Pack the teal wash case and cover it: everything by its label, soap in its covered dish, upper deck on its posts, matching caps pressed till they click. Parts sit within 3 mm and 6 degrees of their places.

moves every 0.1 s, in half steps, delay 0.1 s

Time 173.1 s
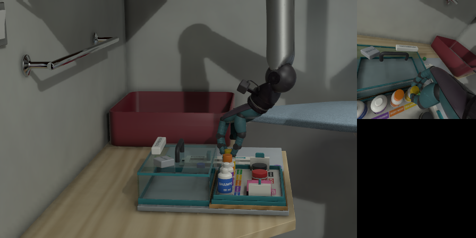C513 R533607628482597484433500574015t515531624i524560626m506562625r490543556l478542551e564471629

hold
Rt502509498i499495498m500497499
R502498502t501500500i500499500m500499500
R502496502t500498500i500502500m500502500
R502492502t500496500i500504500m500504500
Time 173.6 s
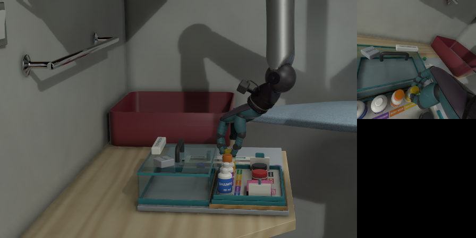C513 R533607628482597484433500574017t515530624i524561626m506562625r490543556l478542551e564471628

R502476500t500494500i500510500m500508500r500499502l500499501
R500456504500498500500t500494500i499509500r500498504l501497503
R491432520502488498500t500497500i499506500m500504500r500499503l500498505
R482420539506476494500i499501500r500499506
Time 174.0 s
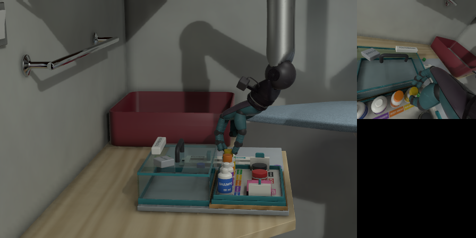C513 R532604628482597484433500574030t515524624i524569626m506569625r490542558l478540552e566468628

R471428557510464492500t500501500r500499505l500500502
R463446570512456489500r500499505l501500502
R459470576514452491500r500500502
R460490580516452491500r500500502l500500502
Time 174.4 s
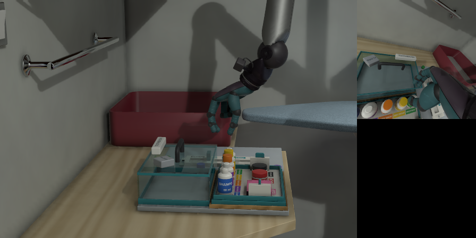C513 R528593635488598485421500562032t515523624i523570626m506570625r490540564l478539556e574457632

R460512582516450491500l500500502
R460532580516450493500
R462560578516452495500l500500502
R465586574516456497500
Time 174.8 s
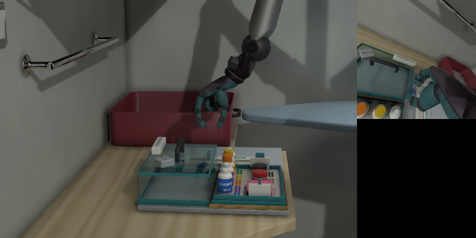C513 R521594648497600492407500538031t515524624i523570626m506570625r490540566l479539559e576459644

R473610559512464497500
R480620543508474500500
R489606525
R497582512
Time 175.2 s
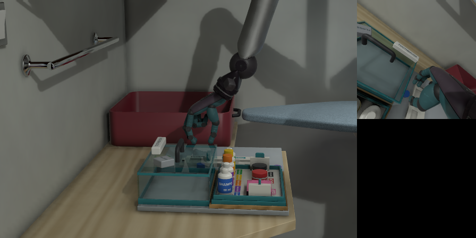C513 R516610659500600498401501517031t515524624i523570626m506570625r490540566l478539560e572475658

R500548504502498502500
hold
hold
R502502500500500500500
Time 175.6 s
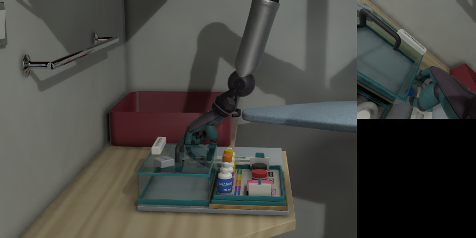C513 R515621660500600500401500514031t515524624i523570626m506570625r490540566l478539560e570485661

hold
hold
R502508500
R502520500
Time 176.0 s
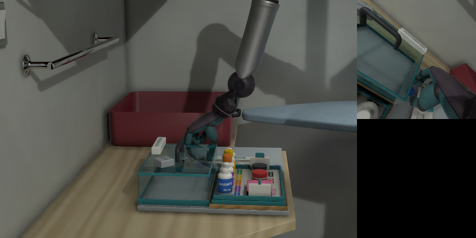C513 R515621660500600500401500514031t515524624i523570626m506570625r490540566l478539560e569485661

R502528500
R502528500
hold
hold
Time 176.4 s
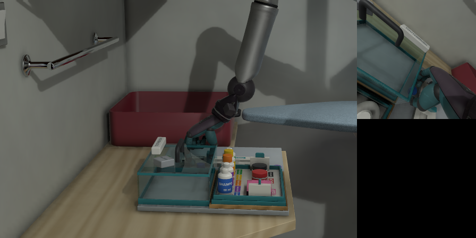C513 R515625660500600500401500514031t515524624i523570626m506570625r490540566l478539560e568489662

R502502500
hold
hold
hold
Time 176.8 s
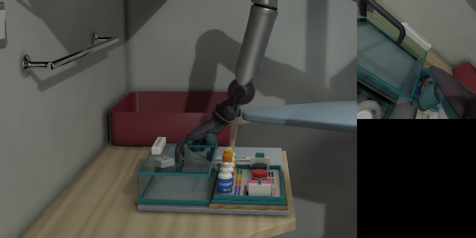C513 R515626660500600500401500514031t515524624i523570626m506570625r490540566l478539560e568490662

Rt500505500i500494500m501496500
R502500500
Rt500505500i500494500m500496501
Rt500505500i500493499m500496500
Rt500504500i500494500m500495500
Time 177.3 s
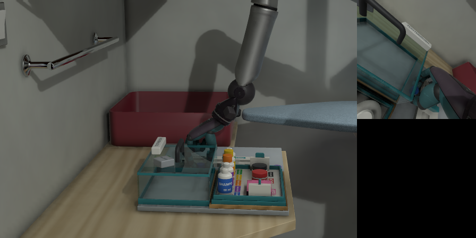C513 R515626660500600500401500514022t515528624i523564626m507567625r490540566l478539560e568490662

Rt500499500i500499500m500494500
Rm500495500
Rt501505499i500496499m500499500
Rt501514497i499493498m500498498r500500498l501500498
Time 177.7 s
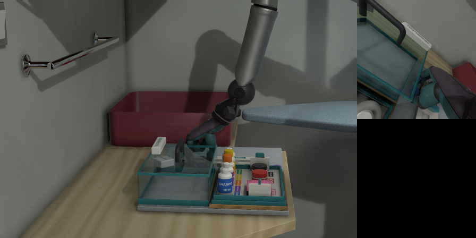C513 R515626660500600500401500514019t515527625i524562626m506561626r490540566l478539560e568490662

Rr500500497
R502490500t501515496i499492498m499496498l501500497
R502472500t502513496m499495498r500500497l501500497
R502440500t502513496r500500497
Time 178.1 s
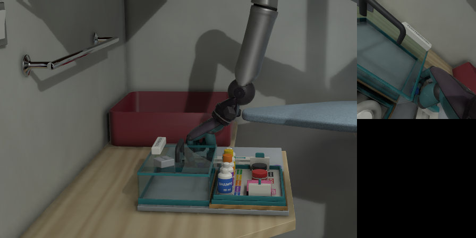C513 R515626660500600500401500514016t514530625i524561626m507562625r490540564l479539558e568490662

R502406500500498500500i498491497l500500498
R504384490500494500500m500494498r500500497l500500498
R507374474500484500500
R512384451500474500500t502513496r500500497l500501498
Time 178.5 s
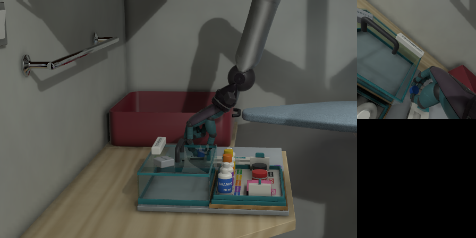C513 R515616660500600500401500513016t514531624i524561626m506562625r491540561l479539555e572479661

R515406431500464500500t502515496i498491497l500501498
R516432417500456500500t503517495i498490496m500494497r499501498
R518454411500452500500t503518495m500493497l500501498
R520470411500452500500
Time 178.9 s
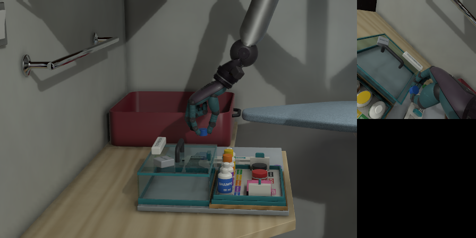C513 R517598650500600500400500496016t514531624i524561626m506562625r490540558l479540552e579465660

R520482409500450500500r500501499l500501499
R520490409500450500500
R518498409498450500500
R520502409498452500500r500502499
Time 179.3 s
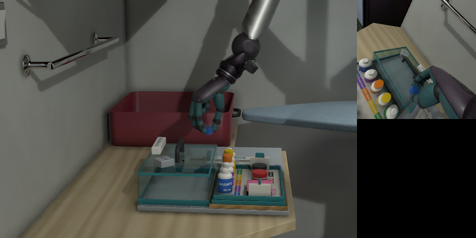C513 R519594638500600501404500472015t514531624i524561625m506562625r490541557l478541551e582464663

R520506409498452500500
R520510409500452500500
R518514409500452500500
R518518409500452500500
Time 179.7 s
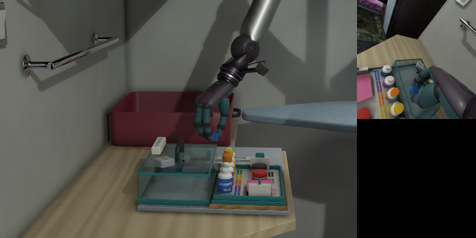C513 R523595621500600500417500444015t514531624i524561625m506562625r490543556l478541551e582469668

R520522409498452500500
R520524411498452500500
R518526413498452500500
R517526425500458500500
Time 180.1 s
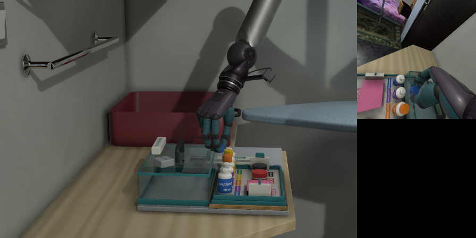C513 R525599606500600500435501424015t514531624i524561625m506562625r490543556l478541551e579479671

R513524441500468500500
R510518461500480502500
R507510480498490502500
R504504492
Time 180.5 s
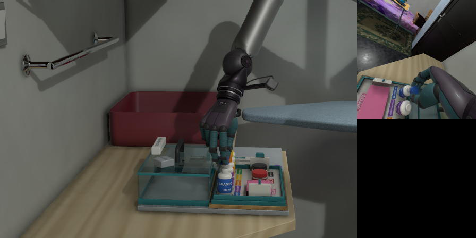C513 R527603596500600501452501412015t514531624i524561625m506562625r490543556l478541551e575489672

hold
hold
hold
R504500502
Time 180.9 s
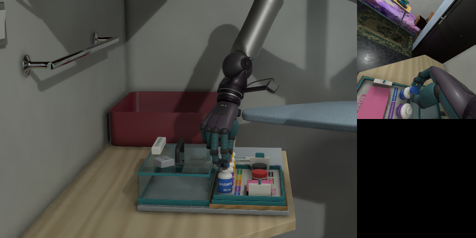C513 R527603595500600500453500412015t514531624i524561625m506562625r490543556l478541551e575491672

R504502502
R504510502
R504516502
R504518500
R502518500i498489496
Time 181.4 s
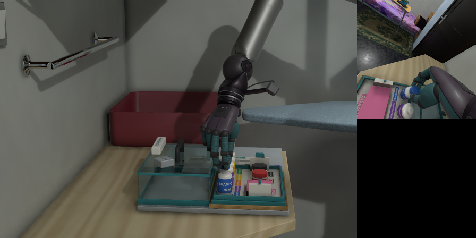C513 R528605595500600500453500412015t514531624i524561625m506562625r490543556l478541551e575492672

R502512500
hold
hold
hold
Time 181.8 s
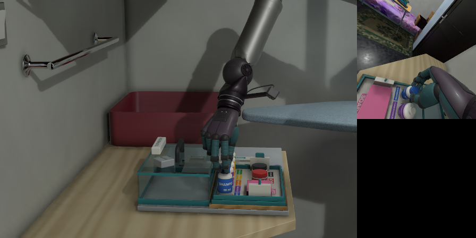C513 R528607595500600500453500412015t514531624i524560625m506562625r490543556l478541551e574494672

Rt502514496i498492497m500495498
R502496502t501505499i499497499m500498499
Rt500499500i500501500m500501500
R502492502t500497500i500503500m500503500
R502478502t500495500i500505500m500505500
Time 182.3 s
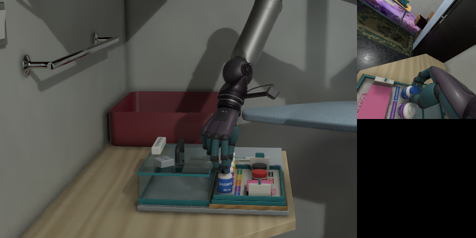C513 R528607595500600500453500412018t514529625i524562626m506563625r490543556l478541551e574493672

R500460506500502500500t501487500i500514500m500514500r500498504l500500503
R493438522500510500500t501490500m500511500l500499503
R484424545500520500500i500508500r500498507l501498506
R473426569500532500500t500499500r500500504l500499503
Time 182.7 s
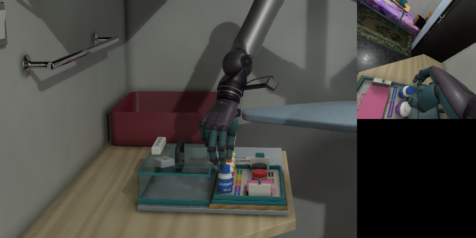C513 R527600597500600500451500413041t515518625i524575626m506575625r490541559l478541554e576489673

R466438588500542500500r500500504l500500503
R460456598500546498500l500500502
R459468602500548500500r500500502
R457480604500548500500r500500502
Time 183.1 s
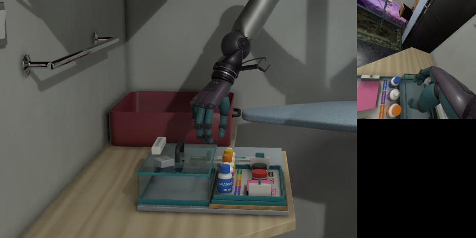C513 R521591610500600500433500426042t515518625i524575626m506576625r490541564l478540558e583478675

R459488602500548500500l500500501
R457494602500548500500r500499501
R457498604502548500500
R457504604502550500500
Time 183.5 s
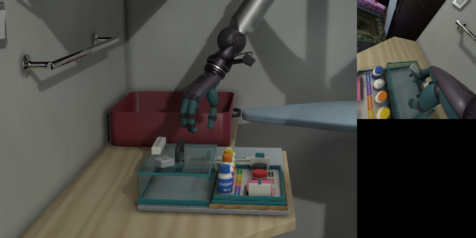C513 R514589627500600499415500447042t515518625i524575626m506576625r490541566l478540559e586472675

R457510602502550502500l501499501
R457514602500548502500
R457520602500548502500
R457526604500548500500
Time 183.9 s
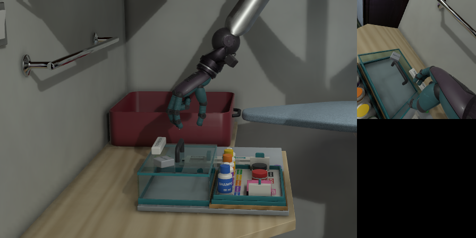C513 R506591643500600499404500472042t515518625i524575626m506576625r490540566l479539560e584470670

R459532602502548500500
R459540602502550500500
R457546602502550502500
R459560600502548502500
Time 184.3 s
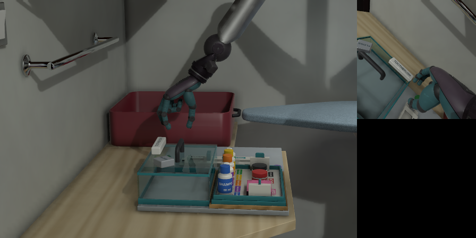C513 R499597660501600499400501499042t515518625i524575626m506576625r490540566l479539560e579472666

R460574596502546502500
R466590584502538500500
R473598567502532500500
R484588543
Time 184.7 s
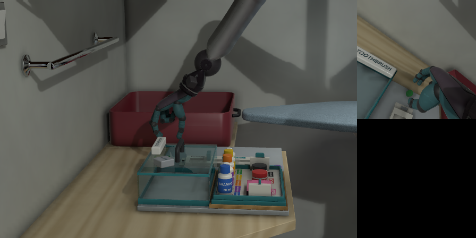C513 R492609675501600500403501523042t515518625i524575626m506576625r490540566l479539560e570483661

R493570522500512502500
R498542510
hold
hold
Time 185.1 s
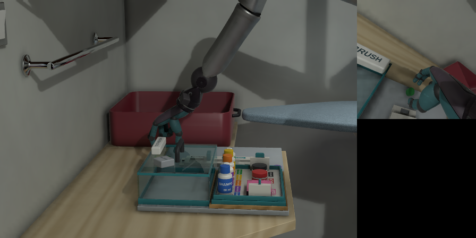C513 R491620679500600499405500530042t515518625i524575626m506576625r490540566l479539560e566495660

hold
hold
hold
R502512500t500506500i499494500m500496501
R502522498
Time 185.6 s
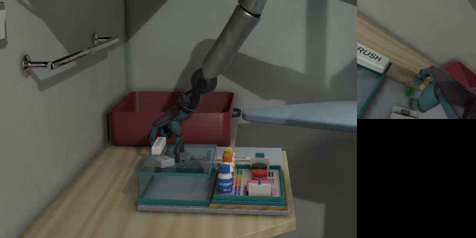C513 R491621679500600500405500531042t515518625i524575626m506575625r490540566l479539560e565496659

R502530498502500500500t500506500i500494500m500495500
R502528500t500506500i500494500m500494500
R502520500t500505500i500494500m500494500
R504510502500500500500t500506500i500494500m500494500
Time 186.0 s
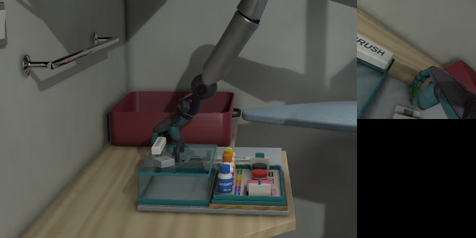C513 R491626679500600500405500530027t515526625i524567626m506569626r490540566l479539560e564499659

R502502502t500505500i500494500m500494500
Rt500505500i500494500m500494500
Rt500502499i500498499m500499499
Rt500509497i499497498m500497498r500500499l500500499
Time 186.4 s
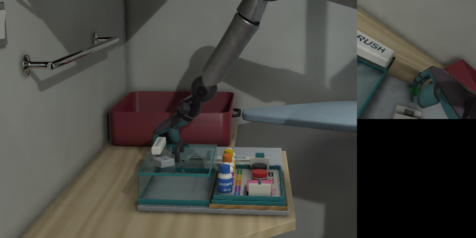C513 R491626679500600500405500530018t515529625i524561626m506563626r490540566l479539560e564501659

Rt501516495i499494498m500495497r500500497l500500497
Rt502519494i498492498m500492497l501500497
Ri499491498r500500497
Rm499491497r500500497l501501497
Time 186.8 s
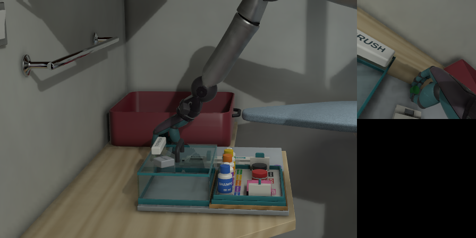C513 R491626679500600500405500530016t515532624i524561626m507564625r490540563l479539557e564501659

R504490500i499491497
R504472498m499491496r500500497
R513446487500506500500r500500497l500500498
R529420473500514500500
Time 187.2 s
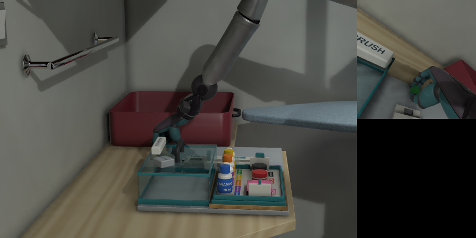C513 R491624679500600500405500531015t515532624i524561625m506563625r490540560l479540554e564500659

R550410454500524500500m500492497r500501497l500500498
R569410437500534500500
R581422426500542500500
R589436422500548500500r499501499l500501499
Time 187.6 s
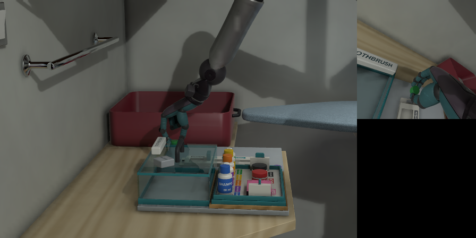C513 R499611671500600500410500543015t515531624i524561625m506563625r491541557l479540552e563484646

R592450420500550500500
R594460420500550498500
R594468418502548498500r500502499l500501499
R594476418502548500500
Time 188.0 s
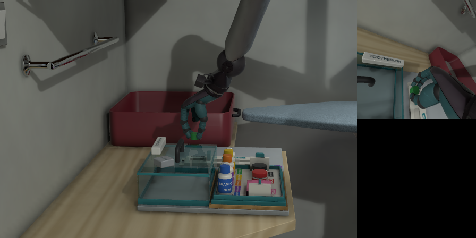C513 R513603658500600499424500566015t515531624i524560625m506563625r490541557l479541551e562473617

R594486418502548500500
R592496420500548500500
R579504430500542500500
R560512447500530500500
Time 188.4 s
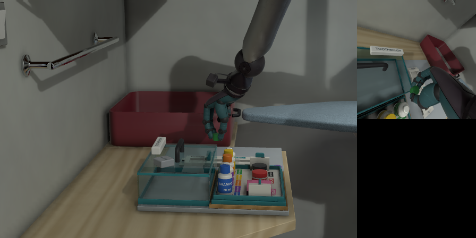C513 R528601645500600500444500583015t515531624i524560625m506563625r490543556l478542551e569475586

R537514468500518500500
R521510485500510500500
R510506496
hold
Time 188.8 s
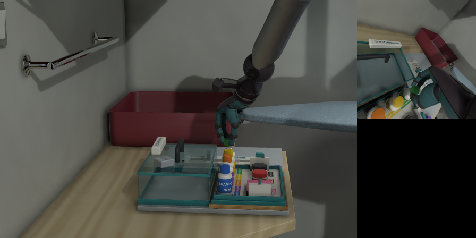C513 R533603640500600500454500589015t515531624i524561625m506563625r490543556l478542551e575481570

hold
hold
R502500498
R502504498
R502510498
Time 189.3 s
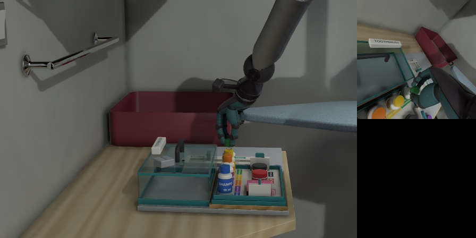C513 R534603639500600500454500589015t515531624i524561625m506563625r490543556l478542551e575482569

R502516500
R502518500
R502518502
R502512500
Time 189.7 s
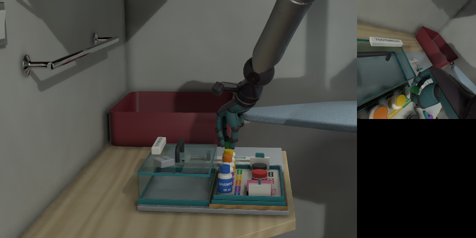C513 R533606639500600500454500589015t515531624i524560625m506563625r490543556l478542551e575484569

hold
hold
hold
hold
